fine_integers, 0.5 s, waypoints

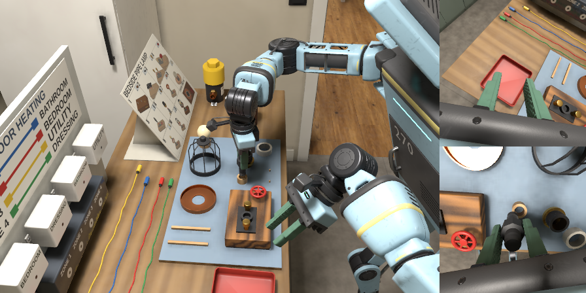R 502 -196 110, 0 -1 -100, 3 -100 1, 32. L 506 177 240, 70 7 -71, 9 -100 -1, 35. Base. Camera 680 700 927, -10 -76 -64, -99 16 -4
50215,-19615,11039,31350,515,22,3205,50628,17689,23990,-28638,-1286,-11839,3501,0,0,0

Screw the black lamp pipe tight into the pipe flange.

52301,-5332,16352,30331,8236,-15,2013,50634,17744,23934,-28646,-1288,-11832,3501,4,9,0
